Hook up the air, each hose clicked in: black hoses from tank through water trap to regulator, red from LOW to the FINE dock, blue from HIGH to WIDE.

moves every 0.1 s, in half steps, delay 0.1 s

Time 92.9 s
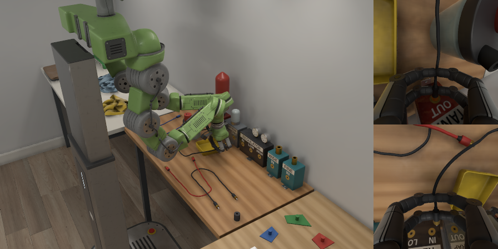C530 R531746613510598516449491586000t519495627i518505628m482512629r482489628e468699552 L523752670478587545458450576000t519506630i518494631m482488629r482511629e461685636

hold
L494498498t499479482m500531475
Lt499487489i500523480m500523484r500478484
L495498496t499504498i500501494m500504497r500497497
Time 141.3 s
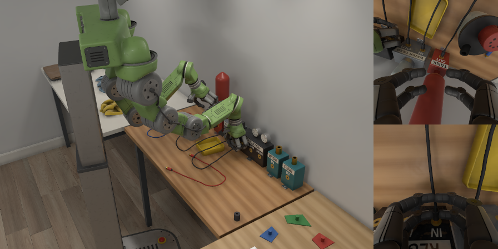C530 R552753621508600504452501588000t519494628i518505627m482511630r482489630e493683563 L522714663544587520431518570034t518525630i518475630m482476631r482525630e434699622

R492498494m500466471
R491498493
hold
Ri500472477
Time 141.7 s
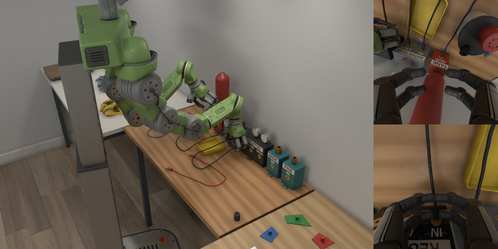C530 R551753621508600503452501588000t519494628i518505627m482511630r482489630e493683563 L522714663544587521431518570034t518525630i518475630m482476631r482525630e433699622

hold
hold
Rt500516487i500476480m500469474r500532474
R492500494t500503495i500491492m500484488r500517488
Rt500488501i500512501m500505498r500495498
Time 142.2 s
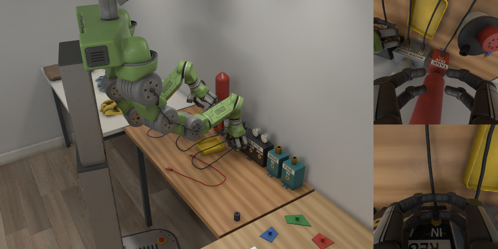C530 R551752621507600503452501588000t519494629i518504627m482511630r482489631e493683563 L521714663544587521431518570034t518525630i518475630m482476631r482525630e433699622

R492498494t500482503i500520503m500513500r500487500
Rt500482503i500522504m500515500r500486500
Rt500490501i500514503m500512501
Rt500498500i500505501m500504500r500496500
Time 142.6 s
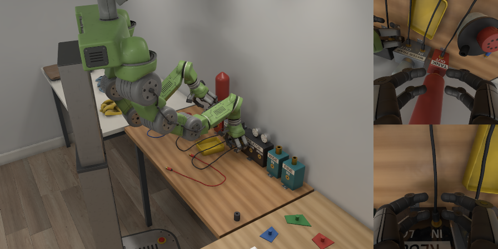C530 R550752620508600503452501588027t519477631i518520630m482521630r482478630e492684563 L521714663544587521431518570034t518525630i518475630m482476631r482525630e433699622

Rr500501500
Ri500499500
Rr500501500
R497488498i500499500 L497498498502504501500t500503500i500497500m500497500r500503500
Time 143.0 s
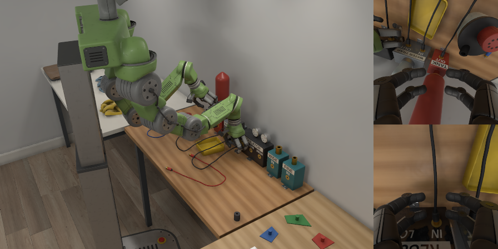C530 R551753621508600503452501588035t519475631i518526631m482525630r482475630e492684563 L521714663544587521431518570034t518525630i518475630m482476631r482525630e433699622

R495472496501500498500 L497502498503512505500
R497456485507502495500m500499501 L497506495506522512500m500497500
R497442465511504489500e466534456 L497508495509530517500
R497436439519508479500e448552431 L498512493513540523500
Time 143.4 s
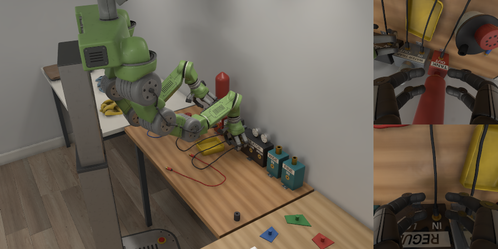C530 R550747620510599505452500588034t519475631i518525631m482525630r482475630e490685561 L521715663542589519437514576039t518528630i518473631m482473631r482528630e434698622

R501438412528514471500 L496516492513550526500
R503438396534518470500 L497516490512554527500
R503438390533520475500 L496516492510556526500
R504438391529520480500 L496516492507560526500
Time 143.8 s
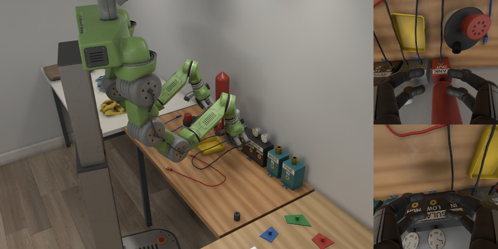C530 R552734603528593522460490591033t519475631i518525631m482524631r482475630e476696542 L520719661531594514466497594039t518528630i518472631m482472631r482528630e439696624

R508440394526520483500 L495518491506560525500
R507446404524518486500 L493516487505560522500
R506454415523516487500 L486514482505562519500
R502462433519512489500 L481510475506562515500
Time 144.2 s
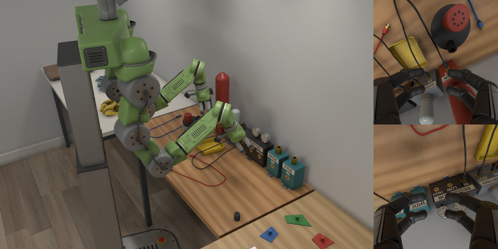C530 R554721582544583536471475592033t519475631i518525631m482524631r482475630e462699528 L519723659518598507511491599039t518528630i518472631m482472631r482528630e443692626

R500472452513508493500 L479506468506564512500
R500484472508506496500 L475504460505564509500
L472502455504564508500
R500498497 L469502452503564505500
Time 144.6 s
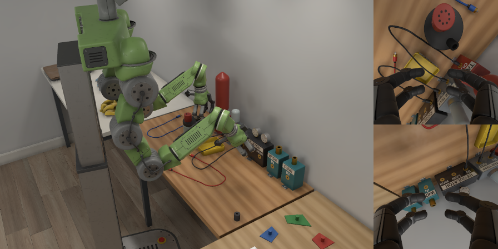C530 R555714571550576542475467591033t519475631i518525631m482524631r482475630e456699525 L515724652511599505556490582039t518528630i518472631m482472631r482528630e441689624

L467500451503564505500
L466498450503564505500
L466498450503564502500
L466500450503564502500
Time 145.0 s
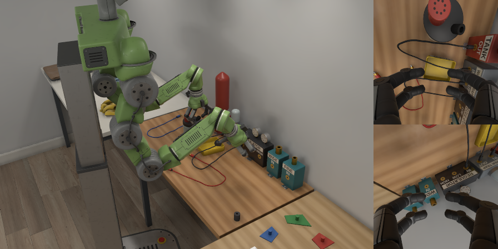C530 R555714571551576541476467591033t519475631i518525631m482524631r482475630e456699525 L508725642508600503588491546039t518528630i518472631m482472631r482528630e433687621

L467500451502564504500
L467500451502564504500
L467500451503564502500
L466500450503564502500
